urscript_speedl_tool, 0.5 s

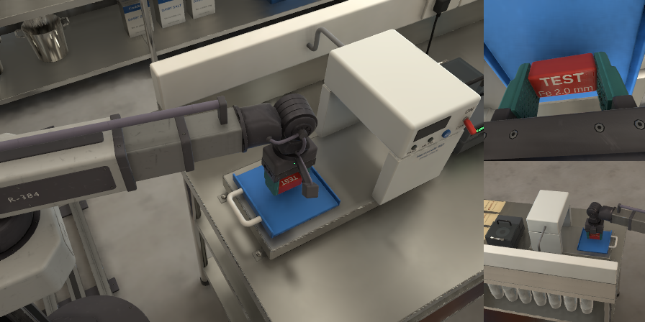R 91 739 556, 0 100 0, -88 0 -47, 59. Camera 838, 0 77 63, 100 0 0

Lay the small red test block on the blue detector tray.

speedl(in_tool([-0.001, 0.000, 0.042, 0.00, 0.00, 0.00]), a=5)
rq_move(122)
